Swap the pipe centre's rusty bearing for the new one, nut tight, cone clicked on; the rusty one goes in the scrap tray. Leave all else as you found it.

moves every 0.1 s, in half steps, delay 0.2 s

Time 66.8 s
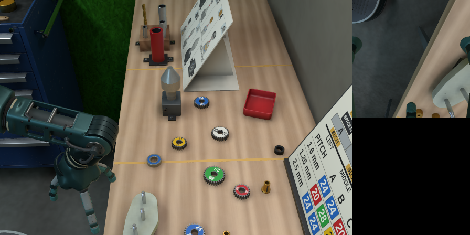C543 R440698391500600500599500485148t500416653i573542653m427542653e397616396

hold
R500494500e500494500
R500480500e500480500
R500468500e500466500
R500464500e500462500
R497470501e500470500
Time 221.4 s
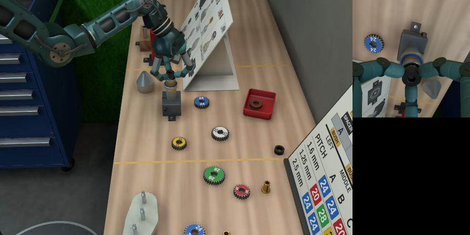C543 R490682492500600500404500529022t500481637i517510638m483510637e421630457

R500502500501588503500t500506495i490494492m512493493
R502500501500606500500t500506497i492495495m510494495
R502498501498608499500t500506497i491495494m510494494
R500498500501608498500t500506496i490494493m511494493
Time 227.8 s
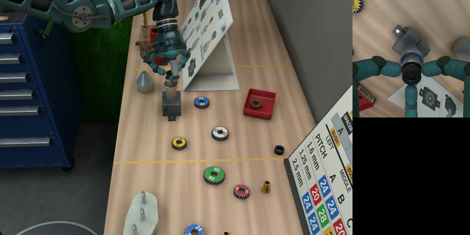C543 R490683492500600501457499590032t500476636i521512637m479512636e431618467

R498500499500392500500
R499500497499418497500
R501500498499460497500
hold
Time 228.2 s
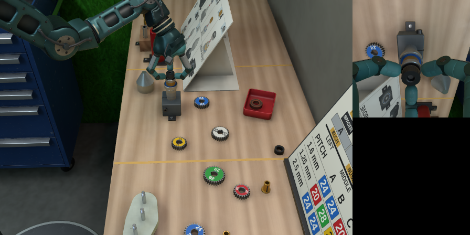C543 R490682492500600500407500537032t500476636i521512637m479512636e422629458

hold
hold
hold
Rt500503501i497499500m502499500
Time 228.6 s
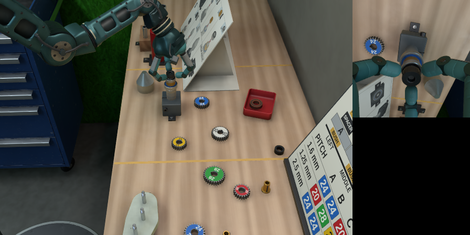C543 R490683492500600500406500533032t500476636i521512637m479512636e421630458

Rt500505501i496497500m504498500
R500500500502500501500t500505500
Rt500504500i495497500m504498500
R500500500500504500500t500504500i495497500m504498500
R500500500500514500500t500499500i499500500m501500500
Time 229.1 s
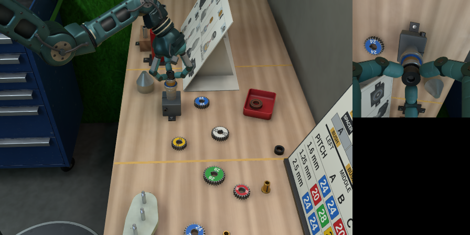C543 R490683492500600500406500534024t500480637i518510637m482511637e421630457

R500500500500548500500t500502497i495497496m505497496
R499502502499586502500t500505495i491495493m509495493
R502502501499604502500t500509494i488493491m512493491
R502500501500608500500t500508495i490494492
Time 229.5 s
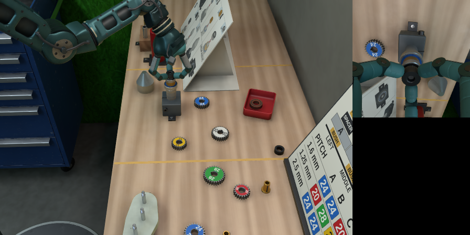C543 R490683492500600501417499556022t500480636i516509636m483510636e425626462

R502498501501608498500t500507496m511494493
R502498501502608497500
R503498499506608495500
R501498498510608492500
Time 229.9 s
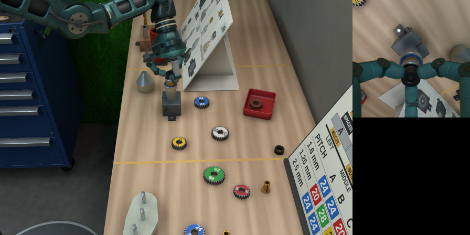C543 R490683492501600501482499598020t500481635i516509636m484510635e437611470

R501498498512608494500
R501498498514608497500
R501498498513608502500
R503498499512608504500
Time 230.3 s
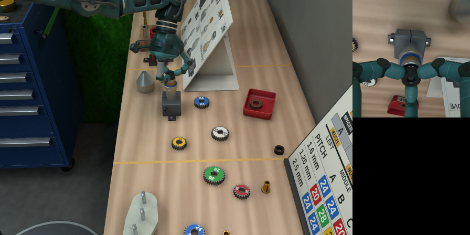C543 R490683492508600504558492581021t500481635i516509636m483510636e444602468

R503498499510608507500
R501498498508608510500
R501498498504608512500
R501500498501608513500
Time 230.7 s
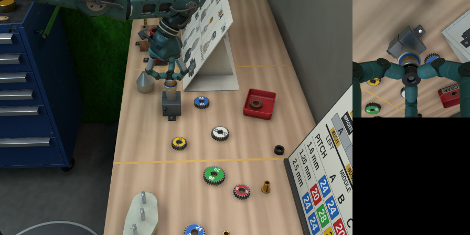C543 R490683492508600504598491515020t500481635i516509636m484509636e448602462

R501500498500608510500
R501500498501608506500
R499500497502608504500
R499500497502608501500
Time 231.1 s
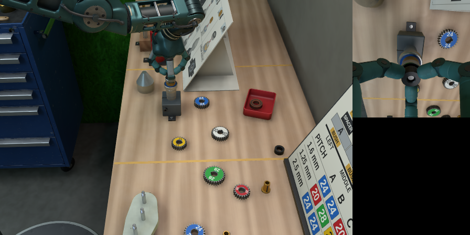C543 R490683492501600499580499440020t500481635i516509636m484509636e443613454

R498500499501608498500
R498500499501608498500
R498498499501608498500
R498498499501610498500
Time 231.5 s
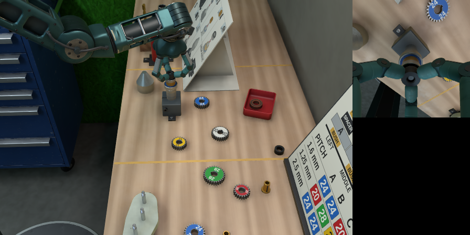C543 R490683492499600499513499401020t500481635i516509635m484509636e431627448

R498500499501610496500
R498498499501600496500
R500498500502564497500
hold
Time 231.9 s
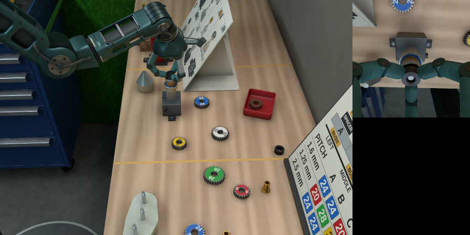C543 R490683492499600500438499422020t500481635i516509635m484509636e421634448

R500498500499504497500
hold
hold
R500498500501496498500t500505497i492495495m508494494
